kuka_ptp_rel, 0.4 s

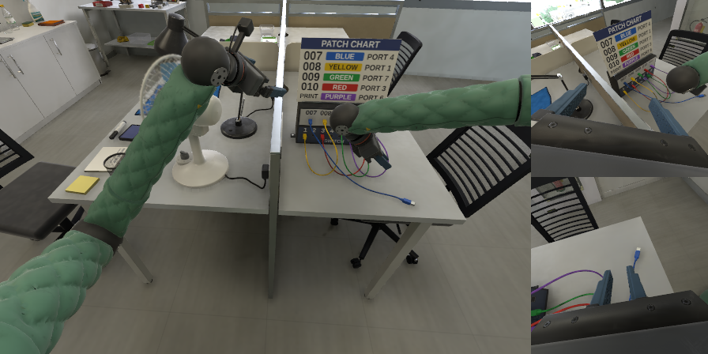R joints 101 48 -120 107 -108 111 157, 722 -408 124, -11 -73 -68, -99 15 0, 26. L joints 50 19 -35 122 -144 80 -1, 774 -32 375, 72 -56 -41, -70 -62 -36, 110. Torso joints 609. Base. Camera 146 -6 623, 72 -3 -69, -4 -100 0

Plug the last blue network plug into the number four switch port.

R: PTP_REL {A1 -3.11, A2 4.39, A3 -0.37, A4 -2.26, A5 4.95, A6 0.35, A7 9.69}
L: PTP_REL {A1 0.25, A2 -0.03, A3 0.11, A4 -0.03, A5 0.19, A6 0.20, A7 0.04}
SET_torso({t1 -3.0})
